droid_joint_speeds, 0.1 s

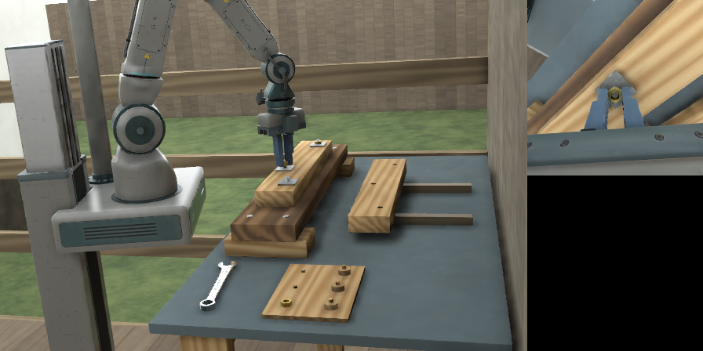R joints -15 11 -2 135 1 34 -114, 385 82 137, -1 0 -100, 80 60 0, 16. Torso joints 495. Base. Camera 403 -1550 553, -4 96 -27, 100 2 -8

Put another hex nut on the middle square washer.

[-0.26, 0.02, -0.30, -0.01, 0.12, 0.03, 1.94, 0.89, 0.001, 0.000, 0.000, 0.00]
